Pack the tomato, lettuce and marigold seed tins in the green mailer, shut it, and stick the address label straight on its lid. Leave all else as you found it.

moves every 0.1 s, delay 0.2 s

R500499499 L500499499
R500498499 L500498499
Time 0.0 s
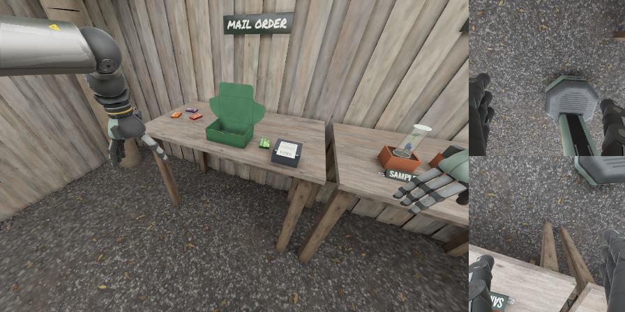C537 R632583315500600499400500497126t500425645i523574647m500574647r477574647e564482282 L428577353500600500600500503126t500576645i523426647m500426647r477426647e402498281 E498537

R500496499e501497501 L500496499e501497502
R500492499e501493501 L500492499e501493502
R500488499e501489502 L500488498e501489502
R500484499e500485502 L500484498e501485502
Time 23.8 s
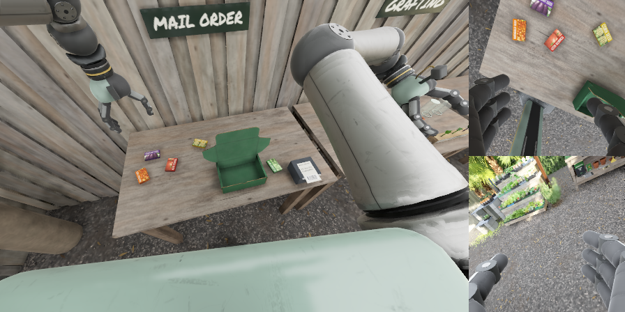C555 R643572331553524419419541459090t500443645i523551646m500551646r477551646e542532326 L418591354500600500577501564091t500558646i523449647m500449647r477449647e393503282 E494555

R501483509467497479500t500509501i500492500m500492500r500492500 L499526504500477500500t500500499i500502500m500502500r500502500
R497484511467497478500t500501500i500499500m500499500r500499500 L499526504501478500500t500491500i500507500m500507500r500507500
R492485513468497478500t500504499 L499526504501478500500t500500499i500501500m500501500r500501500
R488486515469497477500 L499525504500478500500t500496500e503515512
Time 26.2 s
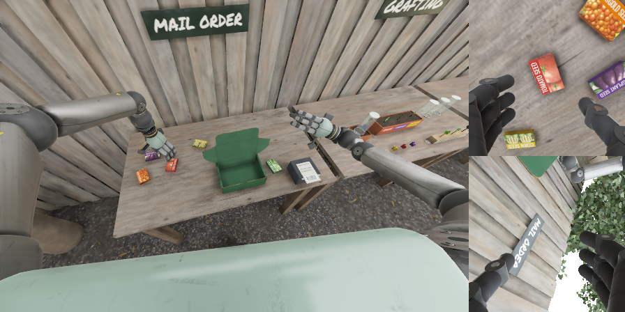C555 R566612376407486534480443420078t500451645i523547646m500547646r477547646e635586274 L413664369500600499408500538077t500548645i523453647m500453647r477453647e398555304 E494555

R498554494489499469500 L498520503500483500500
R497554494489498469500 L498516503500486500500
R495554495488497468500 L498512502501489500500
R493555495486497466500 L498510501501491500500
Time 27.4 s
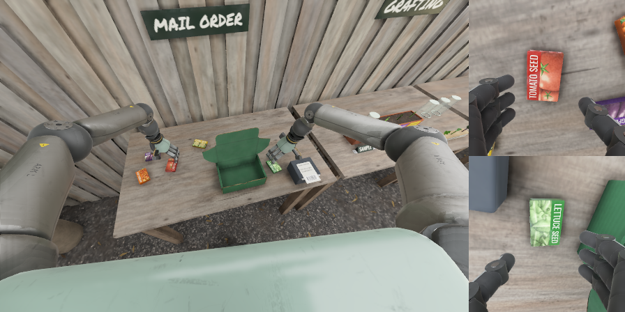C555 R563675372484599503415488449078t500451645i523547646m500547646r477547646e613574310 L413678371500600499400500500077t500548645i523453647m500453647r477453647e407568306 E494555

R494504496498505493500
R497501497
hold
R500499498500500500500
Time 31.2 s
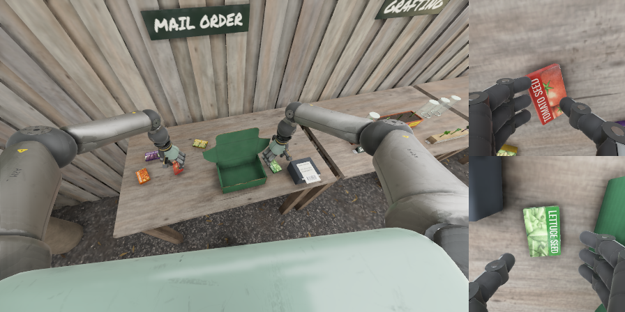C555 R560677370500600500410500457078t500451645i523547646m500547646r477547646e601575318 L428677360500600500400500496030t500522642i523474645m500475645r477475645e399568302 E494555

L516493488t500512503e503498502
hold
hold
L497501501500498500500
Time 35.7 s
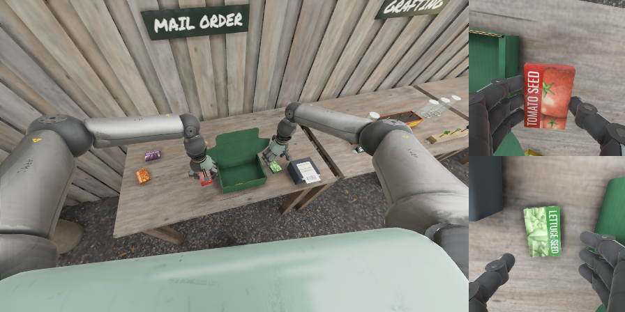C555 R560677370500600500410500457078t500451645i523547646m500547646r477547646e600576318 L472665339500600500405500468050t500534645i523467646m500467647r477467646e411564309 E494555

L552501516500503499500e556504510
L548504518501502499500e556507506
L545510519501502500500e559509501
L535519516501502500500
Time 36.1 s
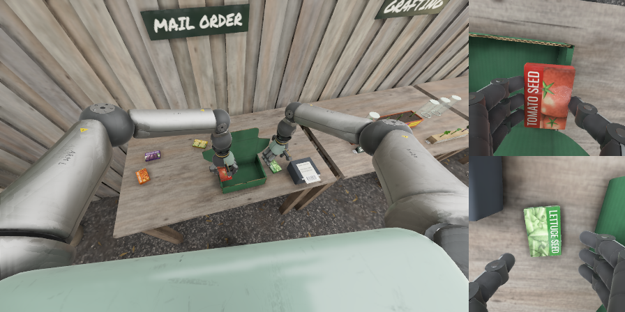C555 R560678370500600500410500457078t500451645i523547646m500547646r477547646e600576317 L495665345500600499404500472050t500534645i523467646m500467647r477467646e434563316 E494555

L524528513501502499500
L511535508
L503538503
L499534500
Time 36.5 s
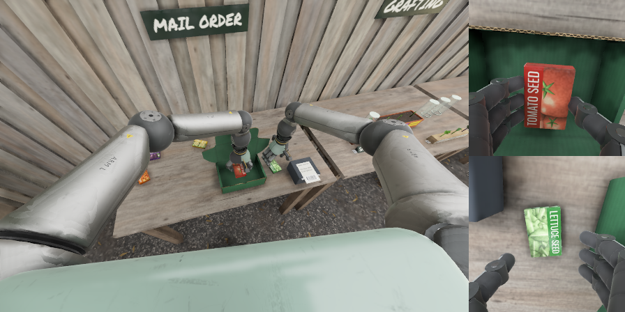C555 R559678370500600500410500457078t500451645i523547646m500547646r477547646e599575317 L511673352500600499403500475050t500534645i523467646m500467647r477467646e456569315 E494555

L498524499
L499513498
L499506498t500486497i500508499m500509499r500508499
Lt500495500i500503500m500503500r500503500
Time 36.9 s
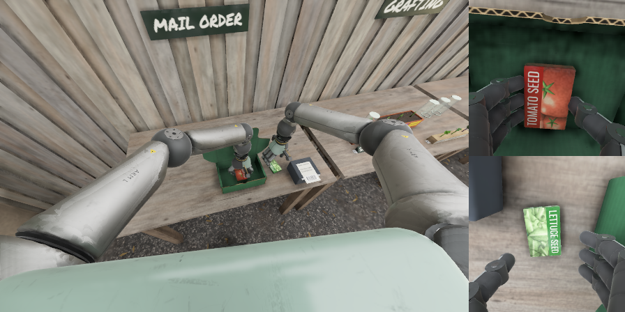C555 R559677370500600500410500457078t500451645i523547646m500547646r477547646e600575317 L513688353500600499403500475050t500534645i523467646m500467647r477467646e464578310 E494555

L498500499t500501500i500499500m500499500r500499500
L498500499
Li500499500m500499500r500499500
Lt500501500i500499500m500499500r500499500
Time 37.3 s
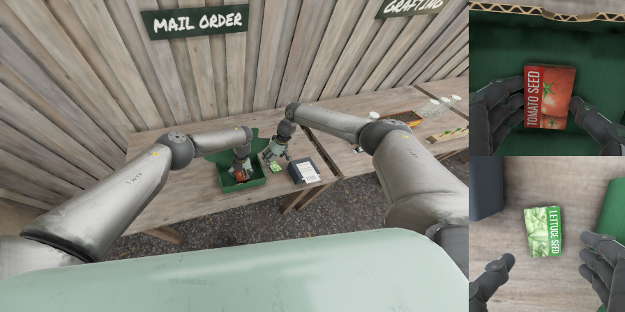C555 R559677370500600500410500457078t500451645i523547646m500547646r477547646e600575318 L513690353500600500403500475052t500535645i523466647m500466647r477466647e465579310 E494555

Lt500503500i500497500m500497500r500497500
Lt500507500i500493500m500493500r500493500
Lt500509500i500492500m500492500r500492500
Lt500507500i500494500m500494500r500494500
L498499497t500504500
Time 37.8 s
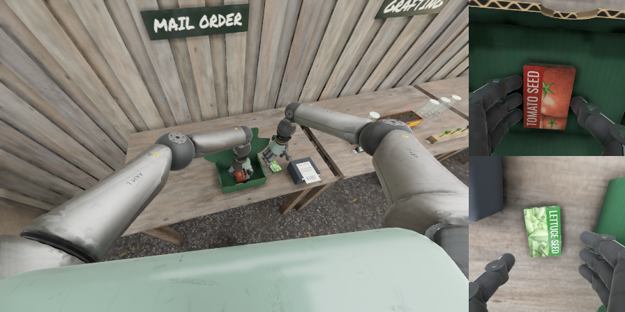C555 R559678370500600500410500457078t500451645i523547646m500547646r477547646e600575317 L513690354500600500403500475058t500538645i523463647m500463647r477463647e465580310 E494555

Li500499500r500499500
hold
hold
R500501498t500503500i500497500m500497500r500497500 L499490498
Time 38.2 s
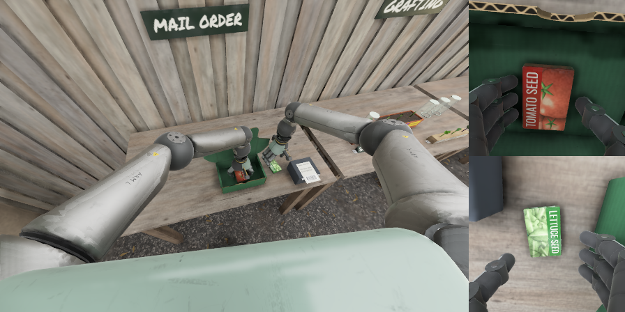C555 R559677370500600500410500457078t500451645i523547646m500547646r477547646e600575318 L512690353500600500403500475070t500545645i523457647m500457647r477457647e465580310 E494555

R500502497t500504500 L498480498t500502500i500498500m500498500r500498500
R500502497t500501500i500498500m500498500r500498500 L497467498t500504500i500496500m500496500r500496500
R500502497t500501500i500499500m500499500r500499500 L495459495
R500503497t500507500i500496500m500496500r500496500 L488456491500499501500
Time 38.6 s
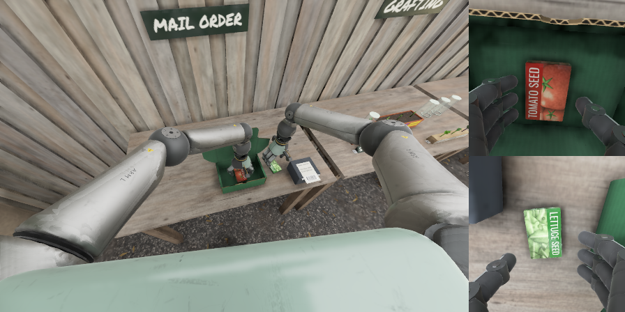C555 R560678370500600500410500457073t500454645i523545646m500545646r477545646e600576317 L512685353500600500403500475071t500545645i523456647m500456647r477457647e462577311 E494555

R500503497t500499500i500499500m500499500r500499500 L478462486499498501500
R500504497t500499500 L466473481499497500500
R501505497t500498500 L457483479500496499500
R501506497i500501500m500501500r500501500 L451491479500496500500e447493496
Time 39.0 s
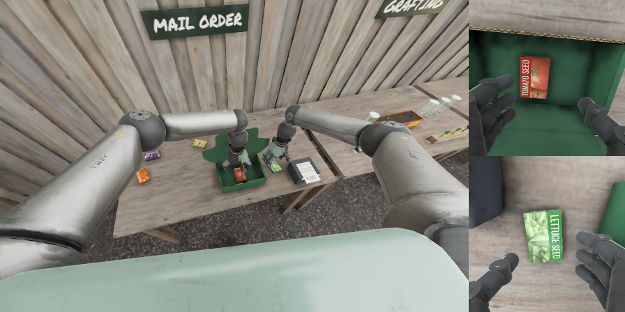C555 R560680369500600500410500457069t500456645i523543646m500543646r477543646e600577317 L506667350500600500404500473077t500548645i523454647m500453647r477454647e448568316 E494555

R501506497t500502500i500499500m500499500r500499500 L449496481499497500500e454485495
R501506497t500503500i500498500m500498500r500498500 L449499482499497500500e454487491
R501505497501501500500t500506500i500496500m500496500r500496500 L448500483499496500500e454494487
R500504497t500501500i500499500m500499500r500499500 L449501487499496500500e456496484
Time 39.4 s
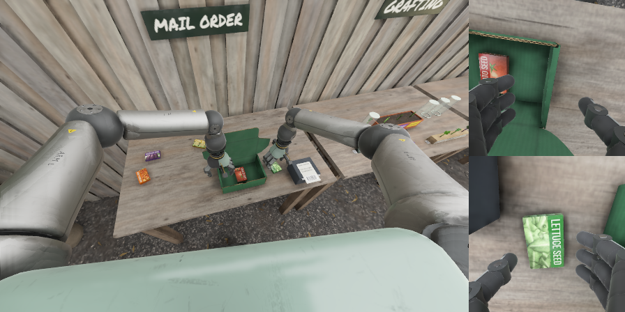C555 R561683369500600499410500457071t500454645i523543646m500543646r477543646e601578316 L488664343500600501405500468077t500548645i523454647m500453647r477454647e425563314 E494555

R500505497 L446503492499496500500
R500505498 L447504499500496500500
R500505499 L446506504500496500500
R500504499 L447507507500496500500
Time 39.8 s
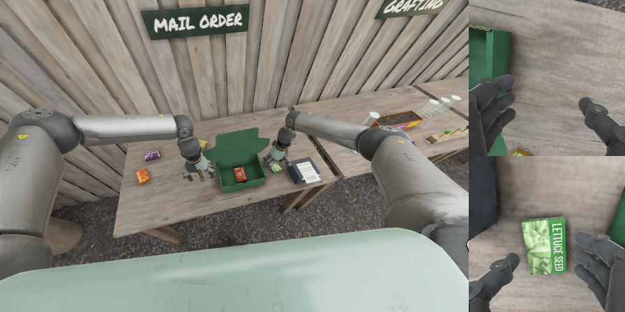C555 R561686368500600500409500458066t500457645i523541646m500541646r477541646e601579316 L462665338500600500407500462077t500548645i523454647m500453647r477454647e405560307 E494555

R500503499 L447507508500496500500e476498483
R500503499 L448506508500497500500e479497484
R500504499 L448506509500497500500e481498484
R500504498 L447507508500496500500e483500484
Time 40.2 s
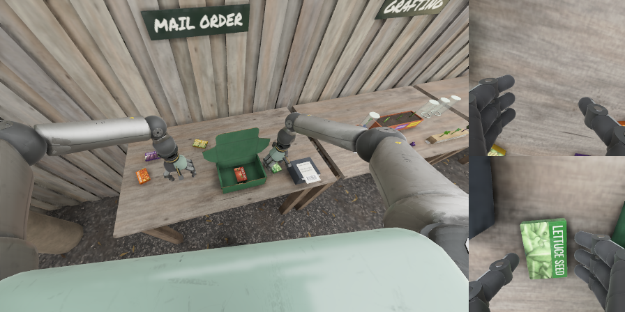C555 R562688368500600500409500458067t500457645i523541646m500541646r477541646e600581316 L439669341500600500410500457077t500548645i523454647m500453647r477454647e391560298 E494555

R500503499 L448506508500496500500e487501487
R500502499 L447507508500496500500e490501490
R500502498 L447507509501496500500
R500501499 L447506509501496501500
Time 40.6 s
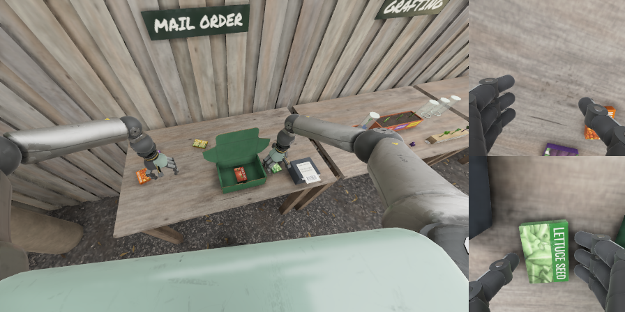C555 R562690368500600500409500458067t500457645i523541646m500541646r477541646e599581316 L415672345500600500412500452077t500548645i523454647m500453647r477454647e383560291 E494555

R500500499 L448506508500496501500
L450506508500497500500
Rt500502500i500498500m500498500r500498500 L454506507501497500500
R501500499t500505500i500495500m500495500r500495500 L466504505
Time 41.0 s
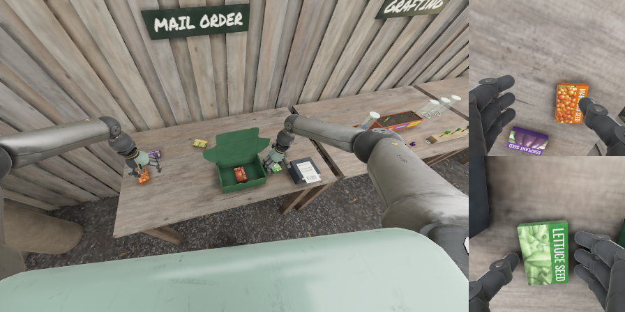C555 R562690368500600500409500458067t500457645i523541646m500541646r477541646e599582316 L392675349500600500416500447077t500548645i523454647m500453647r477454647e380560287 E494555

R501501499t500509500i500491500m500491500r500491500 L477501503500498501500
Rt500507500i500494500m500494500r500494500 L491500501
Ri500498500m500498500r500498500
Rt500511498i500495499m500495499r500495499
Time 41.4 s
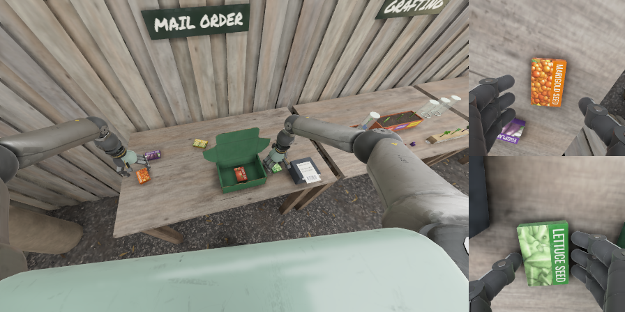C555 R562691368500600500409500458056t500462645i523536646m500536646r477536646e599582316 L378677352500600500417500444077t500548645i523454647m500453647r477454647e381563288 E494555

Rt500516497i500492499m500492499r500492499
Rt500516496i500491499m500491499r500491499 L500498499
Rt500516497i500490499m500490499r500490499
Rr500490499
R501499499t500516496
hold
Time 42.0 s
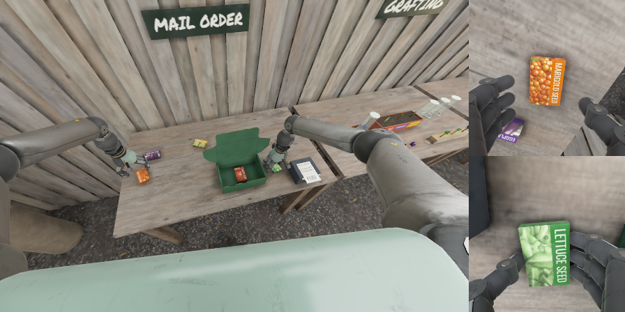C555 R562691368500600500409500458050t500465645i523533646m500533646r477533647e599582316 L378677352500600500417500444077t500548645i523454647m500453647r477454647e381563288 E494555

hold
R501499499
hold
R501496499
R501491499
R500482498
R498472497
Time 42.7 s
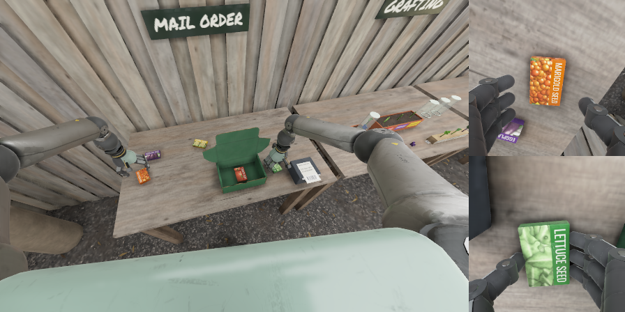C555 R562690368500600500409500458050t500466645i523533647m500533647r477533647e600582316 L378677352500600500417500444077t500548645i523454647m500453647r477454647e381563288 E494555

R497463496500502500500
R494456494500503500500
R487458492500503500500e502478506
R477466489499504500500e494477510
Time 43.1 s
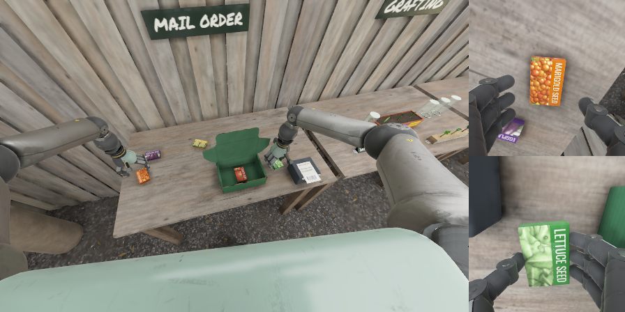C555 R561679367500600501409500459050t500466645i523533647m500533647r477533647e604577315 L378677352500600500417500444077t500548645i523454647m500453647r477454647e381563288 E494555

R468478487499504500500e485479514
R459490484499504500500e476482517
R452496483500504500500e471491516
R450499482500504500500e467497515
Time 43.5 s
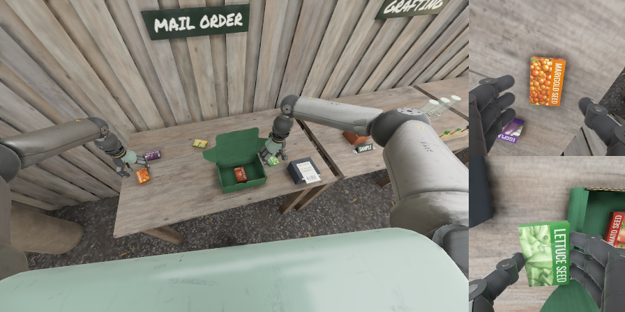C555 R549665363500600500407500465050t500466645i523533647m500533647r477533647e603568319 L378677352500600500417500444077t500548645i523454647m500453647r477454647e381563288 E494555

R452502482499504500500e464498514
R452505485499504500500e461502512
R456511488500504500500
R464520492500503500500
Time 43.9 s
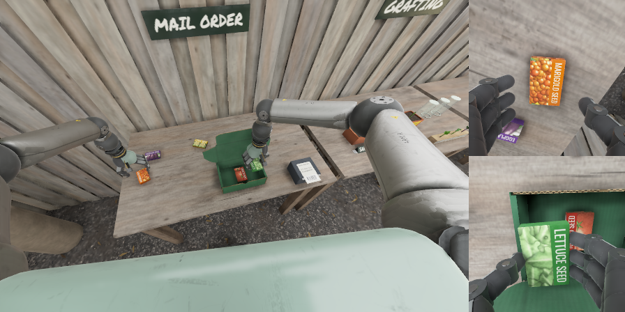C555 R528665356500600500404500471050t500466645i523533647m500533647r477533647e590565325 L378677352500600500417500444077t500548645i523454647m500453647r477454647e382563288 E494555

R474528495500502501500
R487533498
R497532499
R501527499
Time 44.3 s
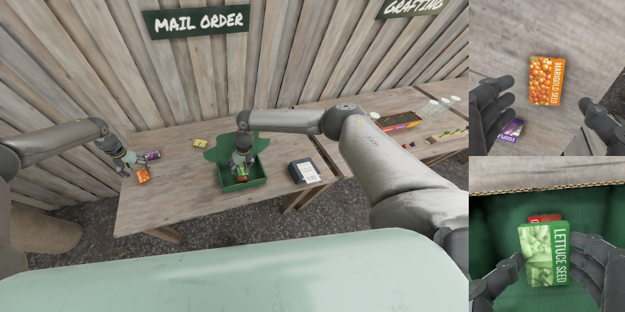C555 R514675353500600500403500475050t500466645i523533647m500533647r477533647e575571327 L378677352500600500417500444077t500548645i523454647m500453647r477454647e382563288 E494555

R501517499
R501508499
R500502499t500508498i500495499m500495499r500495499
R501501499t500500501i500499500m500499500r500499500
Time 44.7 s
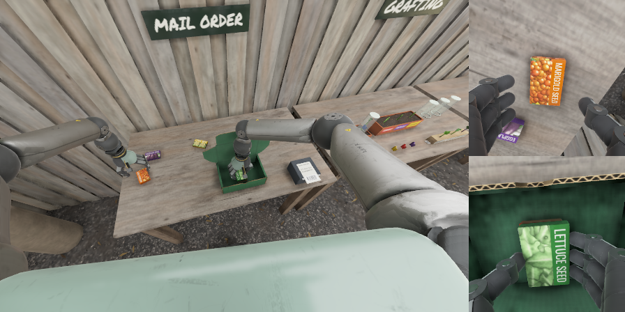C555 R513686353500600500403500475050t500466645i523533647m500533647r477533647e571578326 L378677352500600500417500444077t500548645i523454647m500453647r477454647e382563288 E494555

R501501499t500499500i500501500m500501500r500501500
hold
Rt500500499i500502500m500502500r500502500
Ri500502500m500502500r500502500
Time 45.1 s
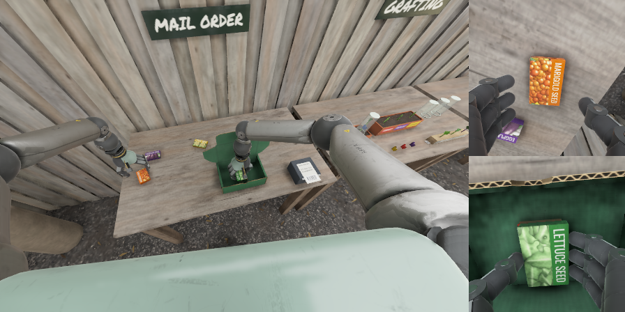C555 R513687353500600500403500474052t500463645i523533647m500534647r477534647e571578325 L378677352500600500417500444077t500548645i523454647m500453647r477454647e382563288 E494555

Rt500496500i500505500m500505500r500505500
Rt500491500i500508500m500508500r500508500
Rt500492500
Rt500495500
hold
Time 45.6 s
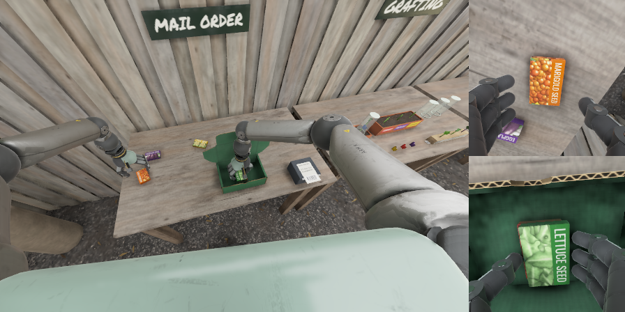C555 R513687353500600500403500474060t500460645i523538647m500538647r477538647e571578325 L378677352500600500417500444077t500548645i523454647m500453647r477454647e382563288 E494555

R502495499 L501500499t500497500i500502500m500503500r500502500
R502487498 L502503499t500495500m500502500
R503475499501499500500t500504500i500496500m500496500r500496500 L502505499t500498500m500501500r500501500
R505464500501497502500t500507500i500493500m500493500r500493500 L502505499t500498500m500501500r500501500
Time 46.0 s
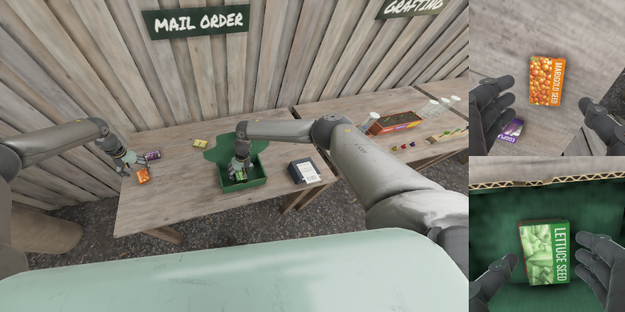C555 R513685353500600500403500474069t500456645i523543647m500543647r477543647e571578326 L378678352500600500417500444075t500547645i523454647m500454647r477454647e382563288 E494555

R513459503503492505500t500511500i500490500m500490500r500490500 L502507499t500501500i500501500r500501500
R525461506505484508500t500512500i500489500m500489500r500489500 L502509499
R536466510507477511500t500512500i500488500m500488500r500488500 L503511499t500498500i500503500m500503500r500503500
R542471513508472514500t500512500i500488500m500488500r500488500 L503511499t500496500i500502500m500502500r500502500
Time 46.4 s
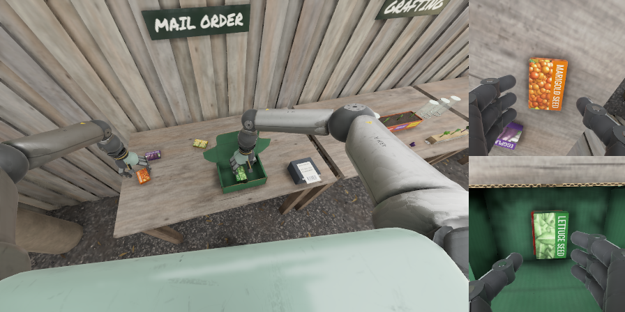C555 R517670354495600503406496465055t500463645i523535647m500536647r477536647e580571326 L379682352500600500417500444073t500546645i523455647m500455647r477455647e384565289 E494555

R545472515509469516500t500504499i500498499m500498499r500498499 L502510499t500499500m500501500r500501500
R547473515510467516500t500501500i500499500m500499500r500499500 L501508499t500497500i500502500m500501500r500502500
R546473516510467516500t500502500i500498500m500498500r500498500 L500507499t500500499i500501500r500501500
R545474516510468516500t500502500i500499500m500499500r500499500 L500508499t500500499
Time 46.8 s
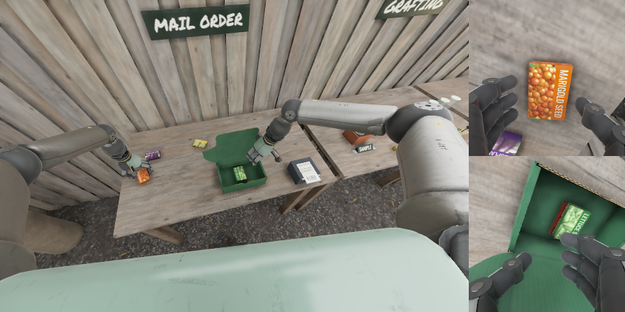C555 R534657361471595508431485429035t500473645i523526646m500526646r477526646e608563317 L379687352500600500417500444069t500544645i523457647m500457647r477457647e385569290 E494555

R542476517510468516500t500508498i500496499m500496499r500496499 L500507499t500501500
R540478519510467516500t500502500i500498500m500498500r500498500 L500504499
R529485523509468515500t500502500 L500502499
R514494528509471514500t500507498i500496499m500496499r500496499
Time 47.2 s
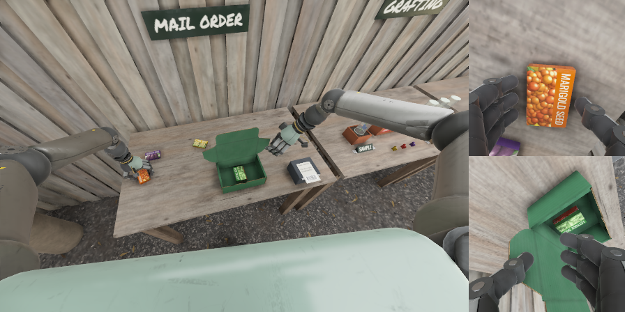C555 R552646368446584501476486404030t500476644i523524646m500524646r477524646e623558305 L378690352500600500417500444068t500544644i523458647m500457647r477458647e387572292 E494555

R501501528508475512500t500499500i500501500m500501500r500501500e448498540 L499501499t500497500i500503500m500503500r500503500
R495503523506482509500t500504500i500498500m500498500r500498500 L499502499t500493500i500507500m500506500r500507500
R496501514504489505500t500497502i500501501m500501501r500501501 Lt500490500i500510500m500509500r500510500
R498500504502495502500 Lt500497500i500501500m500502500r500501500
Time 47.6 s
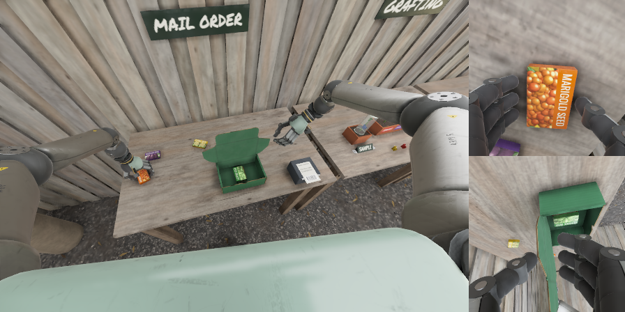C555 R557645380433573485519497402025t500479643i523522646m500522646r477522646e610556316 L378691352500600500417500444067t500543645i523459647m500459647r477459647e387572291 E494555

R500498498501499501500t500497501 Lt500495500i500502500m500503500r500502500
R501499497 Lt500489498i500505499m500506499r500505499
Lt500499500i500501500m500501500r500501500
R500500499 Lm500501500
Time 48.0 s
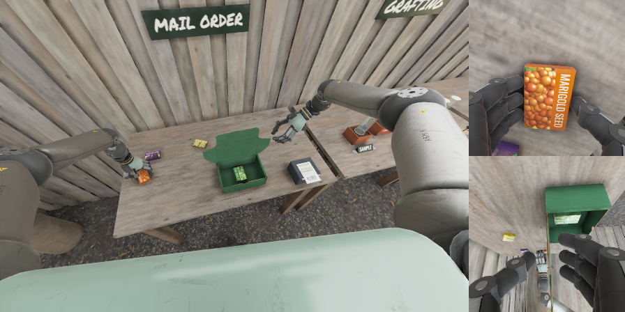C555 R556645382432571482525500403028t500477645i523522647m500522647r477522647e602557321 L379691352500600500417500444055t500537645i523464647m500464647r477464647e388573291 E494555

Lt500494500i500503500m500503500r500503500
R499499499 L501500500t500487498i500506499m500507499r500507499
R499499498 Lt500482496i500509499m500509499r500509499
hold
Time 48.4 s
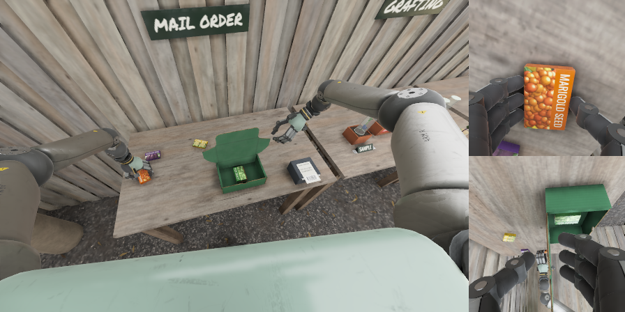C555 R556645382432571482525500403028t500476645i523522647m500522647r477522647e601557321 L379691352500600500417500444052t500535645i523465647m500465647r477465647e388573291 E494555

Lt500483496i500510499m500510499r500510499
Lm500510498
hold
L501495499m500509498r500509498
L502490498
L505482497500501500500e495486500
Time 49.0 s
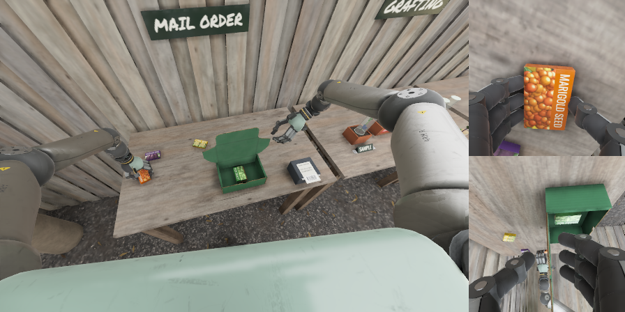C555 R556645383432571482525500403028t500476645i523522647m500522647r477522647e601557321 L379691352500600500417500444050t500534645i523467647m500467647r477467647e388573292 E494555

L511477495
L523476494500502500500
R500499498 L535480491500502500500
L545482490500503500500
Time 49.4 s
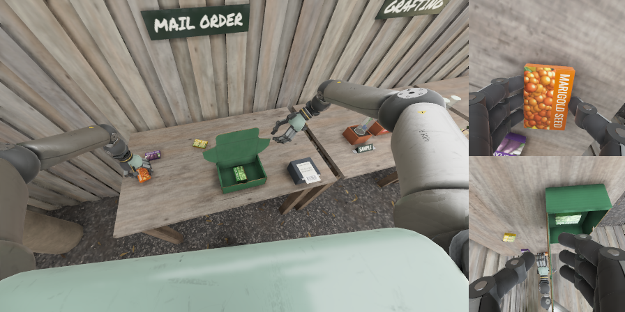C555 R556645382432571482525500403028t500476645i523522647m500522647r477522647e601557321 L381685352500600500417500445050t500534645i523466647m500466647r477466646e385567290 E494555

L549485488500504500500
L551485488500504500500e503493505
L549486488500503500500e506493508
L550486489500503499500e510495512
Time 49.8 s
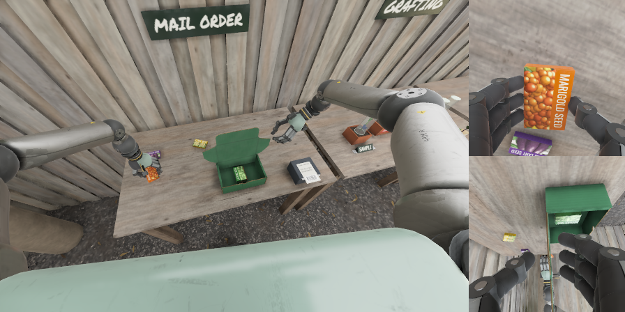C555 R556645383432571482525500403028t500476645i523522647m500522647r477522647e601557321 L399677348500600500414500449050t500534645i523466647m500466647r477466646e381562288 E494555

L550486489499504499500
L550485489499504500500
L548486489500504500500
L549487491500503500500
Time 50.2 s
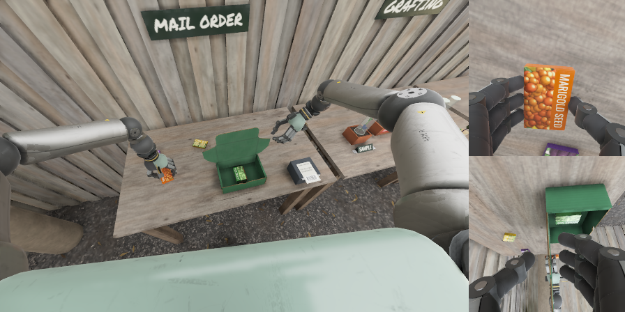C555 R556645383431571482525500403028t500476645i523522647m500522647r477522647e601557321 L421671344500600500412500453050t500534645i523466647m500466647r477466646e384560291 E494555

L550489492500503500500
L551492496500504500500e530500523
L549495502499504500500e535500524
L551497506500504499500e539502524
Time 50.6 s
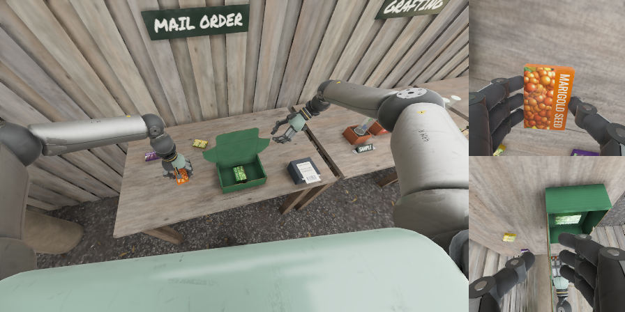C555 R556645383432571482525500403028t500476645i523522647m500522647r477522647e601557321 L443666341500600501409500458050t500534645i523466647m500466647r477466646e391560298 E494555

L550499506500504500500
L551499507500504500500
L551499507500503500500
L550500507501503500500
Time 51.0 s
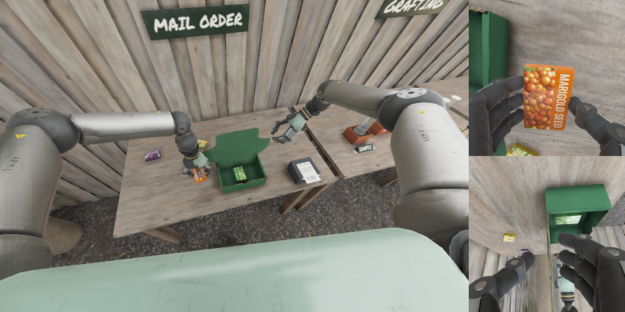C555 R556645383431571482525500403028t500476645i523522647m500522647r477522647e601557321 L462665342500600500407500463050t500534645i523466647m500466647r477466646e407560308 E494555

L550499507501504500500
L549500508500504500500e551502509
L549502509500504499500e554502507
L545508511501504500500
